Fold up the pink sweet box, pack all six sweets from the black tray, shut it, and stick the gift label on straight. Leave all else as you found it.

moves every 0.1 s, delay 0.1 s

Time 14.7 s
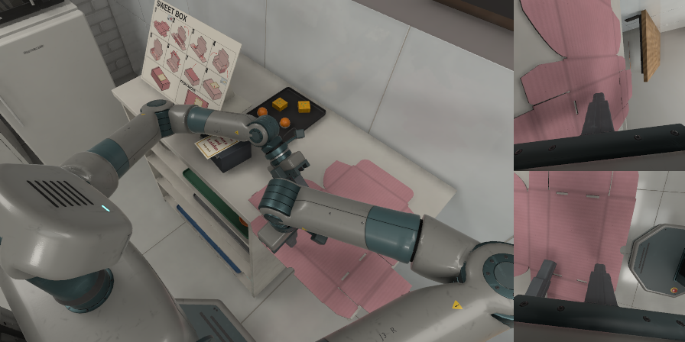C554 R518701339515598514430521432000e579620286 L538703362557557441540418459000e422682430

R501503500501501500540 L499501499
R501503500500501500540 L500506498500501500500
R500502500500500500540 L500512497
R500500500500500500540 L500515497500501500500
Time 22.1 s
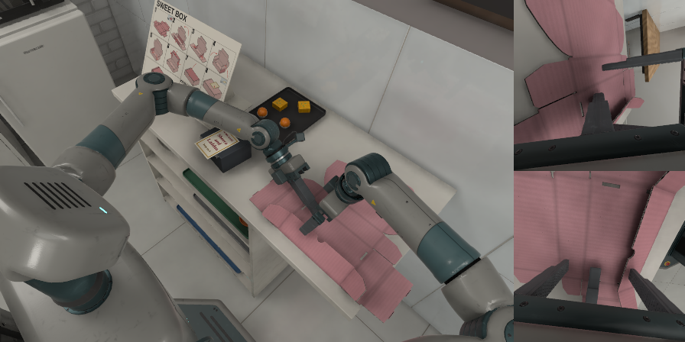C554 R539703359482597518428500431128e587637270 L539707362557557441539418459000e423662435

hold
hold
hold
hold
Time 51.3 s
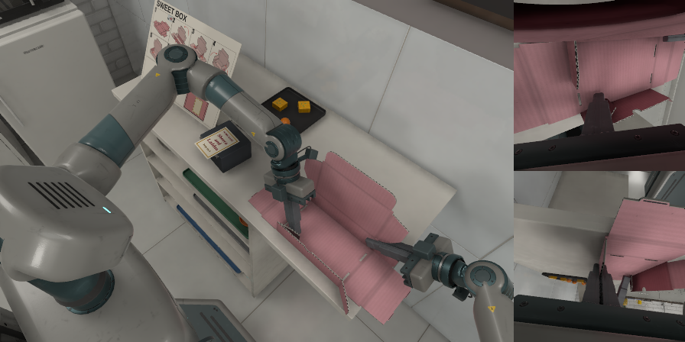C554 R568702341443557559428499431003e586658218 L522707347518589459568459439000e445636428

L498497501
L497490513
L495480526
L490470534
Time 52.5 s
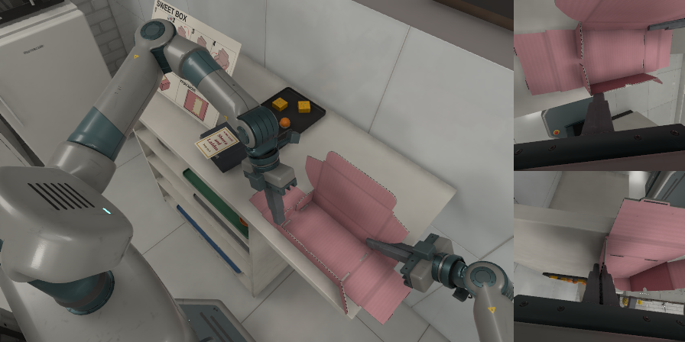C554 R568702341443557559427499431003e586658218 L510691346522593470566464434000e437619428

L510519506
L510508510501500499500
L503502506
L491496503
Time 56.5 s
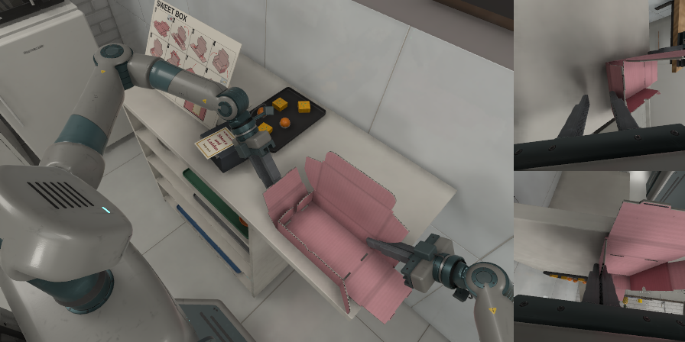C554 R569701341443556560427500431003e586659218 L511699376546574451551433446044e400643439

L521492477491499491500e513516499
L521490477496500496500e524501499
L521489477502500502500e537482499
L519490478508500507500
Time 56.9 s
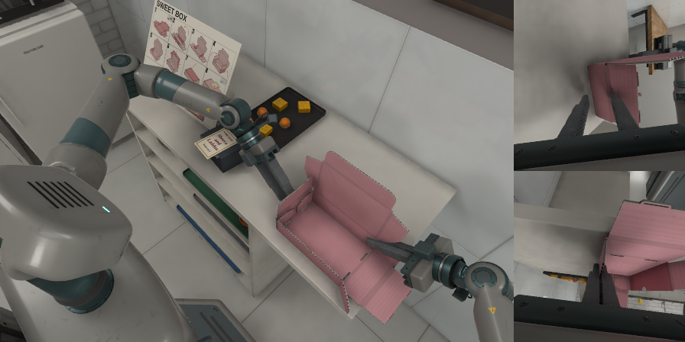C554 R568701341443556560427500431003e586659218 L519697368554562443543422455044e404649438

L515492483513500511500
L510496488516500514500
L505501494517500516500
L502503496517500517500
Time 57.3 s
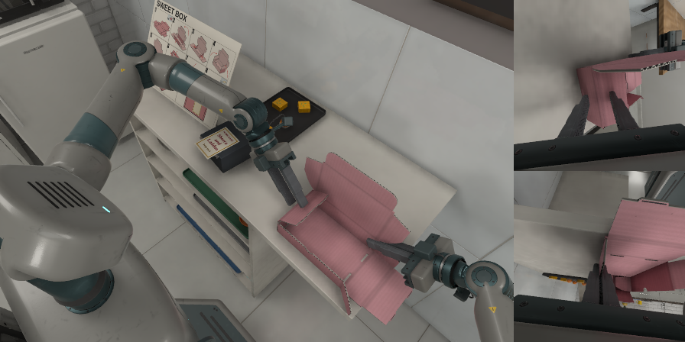C554 R569702341443558559428499431003e586658218 L524694363546574451551433446044e419637436

L501505497517500517500
L500505498518500517500e550462476
L500507499518500516500e548465474
L499508500517500515500e546469472
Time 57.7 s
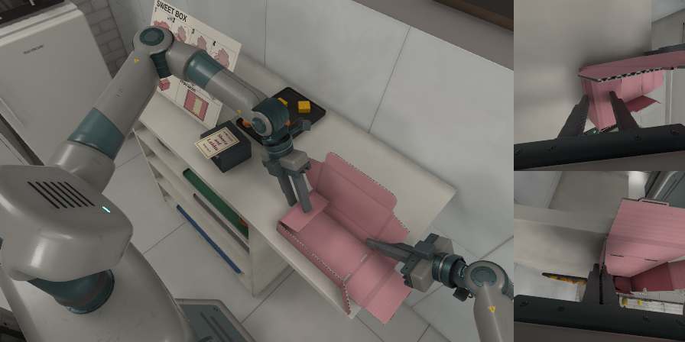C554 R568702341443558559428499431003e586658218 L525696361531589467562455435044e435624430

L499509500516500515500
L498510501516500515500
L499514500516500515500
L498518501516500515500
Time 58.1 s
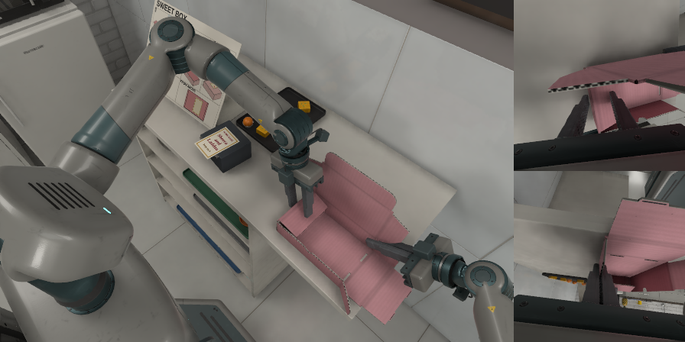C554 R568702341443558559428500431003e586658218 L526698361514598485567479429044e449614421

L495519503512500511500
L493517506
L493511507
L494505505
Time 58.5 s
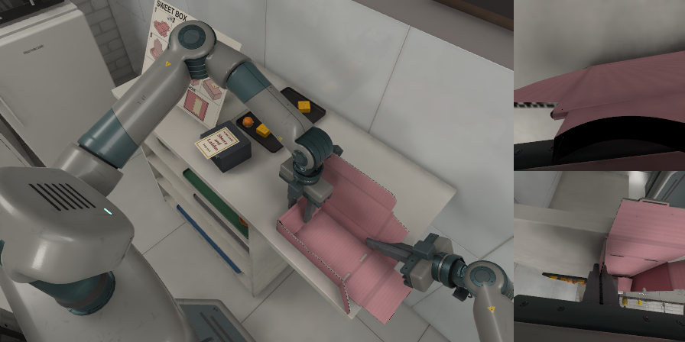C554 R568702341443558559427500431003e586658219 L525704361500600499569499428045e460613413

hold
hold
hold
L497500502500500500460
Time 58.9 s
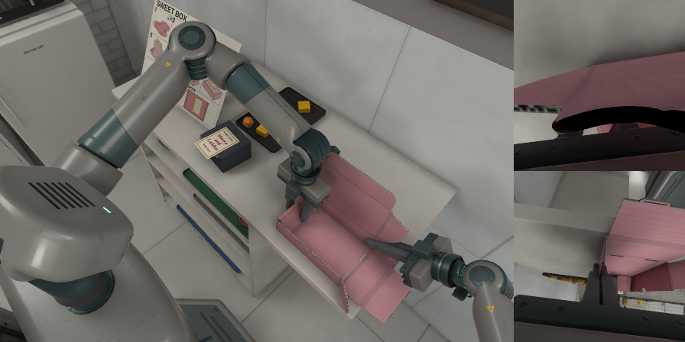C554 R568702341443558559427499431003e586658218 L524706363500600500569499428045e460613414

L495499503500500500460
L494498504500500500472
L494498504
L496498503
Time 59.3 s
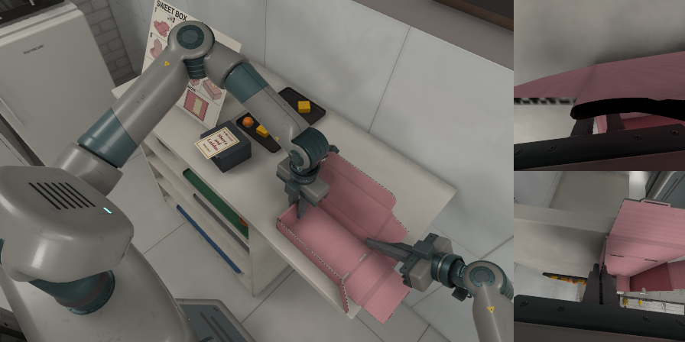C554 R568702341443557559427499431003e586659218 L523705363501600499569498427016e459613415

L498497501501500501500
hold
hold
hold
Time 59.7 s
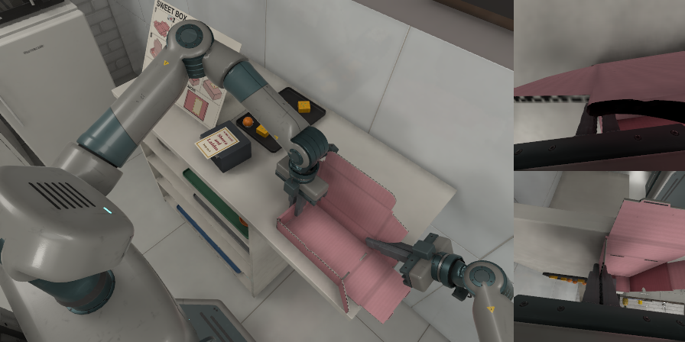C554 R568702341443557559427500431003e586659218 L523705364500600500569500427009e459613414

hold
R497500509500500500528 L496499510
R495498519 L494499519
R496492529 L492499526e483501512
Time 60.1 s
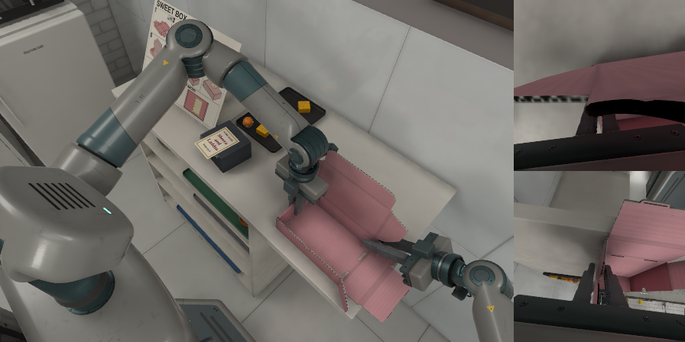C554 R568702342443557560427499431030e586659219 L522705365500600500569500427009e458613415

R499485533 L491498528
R502481534 L491498528
R504479531500500499500 L491498528
R511476515 L492499528
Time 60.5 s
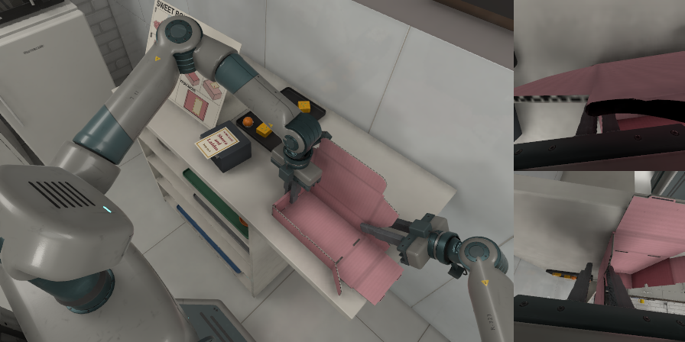C554 R568697353443557559428499431031e588658229 L520705375500600500569500427009e452613419

R518474495 L491499529
R524472479e500486489 L491499528
R524473474 L491499526
R517480481 L494501519
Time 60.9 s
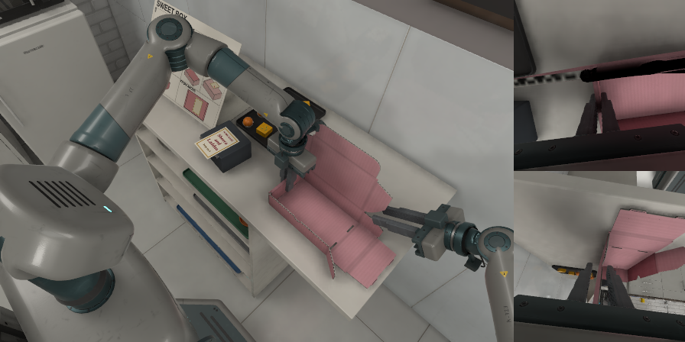C554 R575689352443557559427500431031e589655231 L517705385500600500569500427009e446614423

L496502511
L498502504
hold
hold
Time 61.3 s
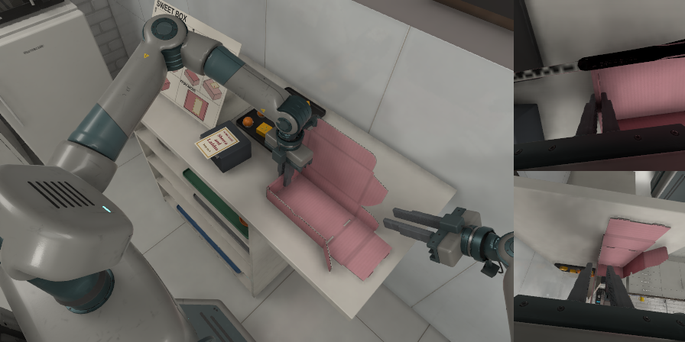C554 R578685348443557559428500431031e588652228 L516705388500600500569500427009e442615425

hold
hold
hold
R498499501
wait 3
R503504502507488489470
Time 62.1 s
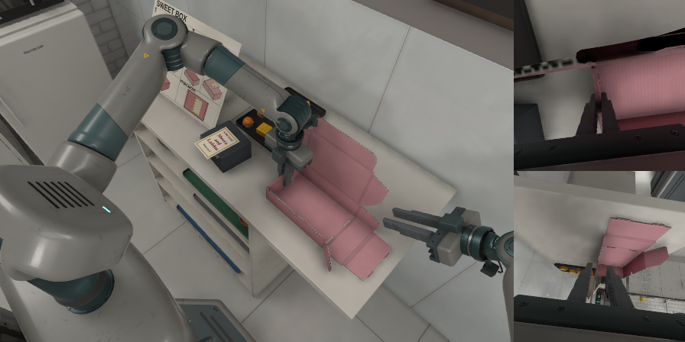C554 R578685349443557559428500431031e588652228 L516705388500600500569500427009e442615425

R508510504514476478500
R512515506519467470500
R513517507520464467500
R510518507520464467500
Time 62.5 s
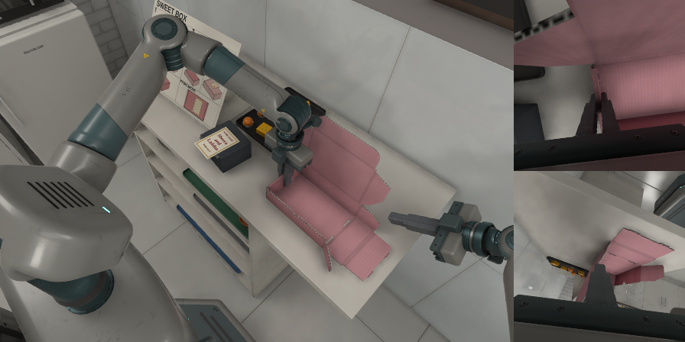C554 R581688350443561554446522419000e589654234 L516705388500600500569500428009e442615425

R507518507520464467500e501503524
R503520507521464466500
R499520506521464466500
R495520506521464466500
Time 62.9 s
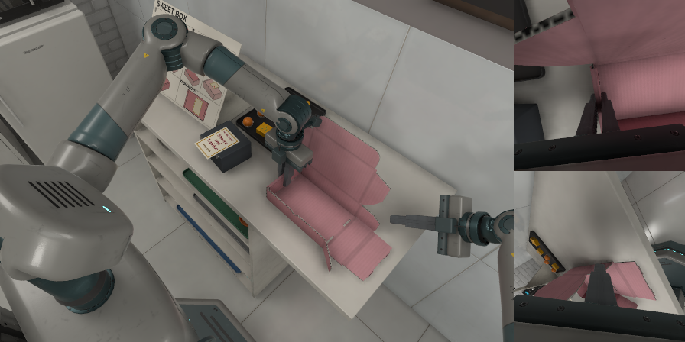C554 R584695352447571547498554416000e589656241 L516705388500600500569500428009e442615425

R492520506519466468500
R486521509514476477500
R479520510507487488500
R474515503504495494500
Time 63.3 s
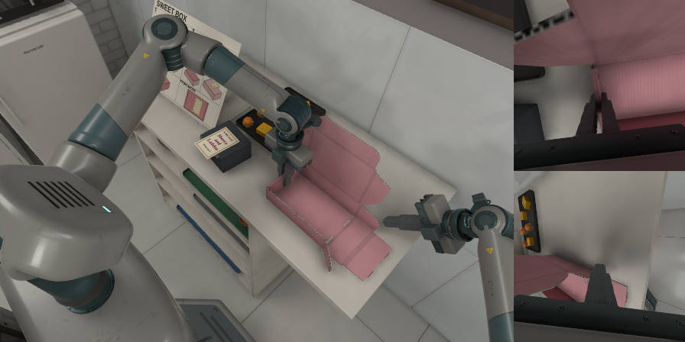C554 R582702354457578545550562439000e589659242 L516705388500600500569500427009e442615425

R473507494504499494500
R474501487506500492500e499499473
R474498485507501490500e498497470
R473498488506501487500e499493476
